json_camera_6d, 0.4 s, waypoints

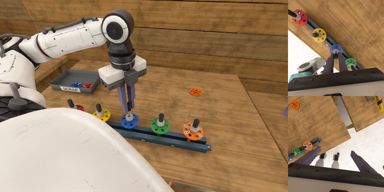R 373 67 259, 0 74 67, 66 50 -56, 128. L -56 37 470, 0 74 67, 76 -43 48, 17. Base. Head 49 42. Camera 516, 0 -74 -67
{"right": {"position": [0.373, 0.067, 0.259], "rotation": [0.754, -0.440, 0.487, 0.657, 0.505, -0.560], "gripper": 0.128}, "left": {"position": [-0.056, 0.037, 0.470], "rotation": [-0.644, -0.511, 0.569, 0.765, -0.431, 0.479], "gripper": 0.017}, "base": [0.000, 0.000, 0.000], "head": [0.854, 0.733]}

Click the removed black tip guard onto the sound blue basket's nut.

{"right": {"position": [0.373, 0.067, 0.260], "rotation": [0.754, -0.440, 0.487, 0.657, 0.505, -0.560], "gripper": 0.128}, "left": {"position": [-0.056, 0.061, 0.492], "rotation": [-0.644, -0.512, 0.569, 0.765, -0.431, 0.478], "gripper": 0.000}, "base": [0.000, 0.000, 0.000], "head": [0.854, 0.733]}
